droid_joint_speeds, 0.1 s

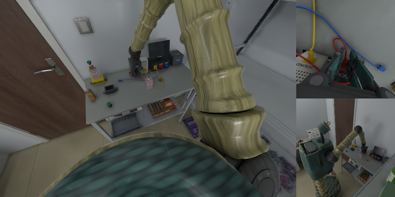R joints 131 4 10 95 -20 -29 16, 830 -170 50, 16 1 -99, -6 100 0, 16. Torso joints 623. Base. Head -20 52. Camera 117 -26 614, 58 -21 -79, -34 -94 0

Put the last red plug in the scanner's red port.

[0.03, 0.00, 0.00, 0.02, 0.00, 0.01, 0.00, 1.00, 0.000, 0.000, 0.000, 0.00, 0.00, 0.00]
